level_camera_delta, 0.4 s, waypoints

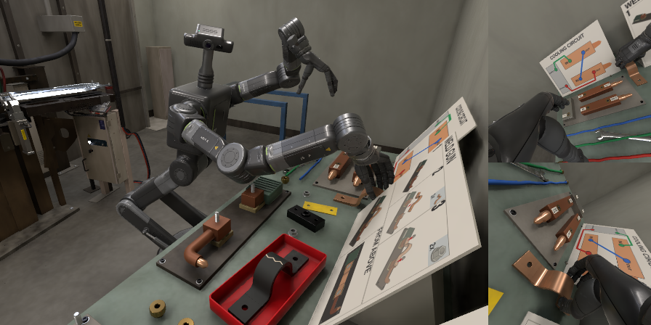R 362 380 677, 36 91 -23, 54 0 84, 37, tips 15 21 124, 21 72 126, 4 74 125, -12 67 122, -28 68 109. L 258 170 1020, 0 100 0, -96 0 28, 96, tips 15 12 123, 21 -106 124, 4 -106 125, -13 -107 122, -28 -104 102. Base. Camera 437, 0 40 92, 100 -1 0

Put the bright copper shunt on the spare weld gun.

R500495500500500500482t502528492i499482495m500489497r500498500l500500500 L500500500 B500500500
